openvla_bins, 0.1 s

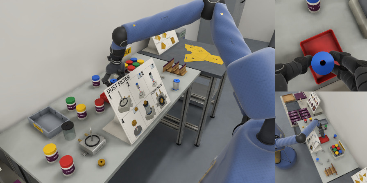R -143 -46 1217, -17 63 76, 86 -28 42, 32, tips 0 -28 176, 15 26 178, -15 26 178. Base. Camera 774, 1 -83 -56

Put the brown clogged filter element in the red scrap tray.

129 134 135 128 128 128 28 128 128 128 128 128 128 128 128 128 128 128 128
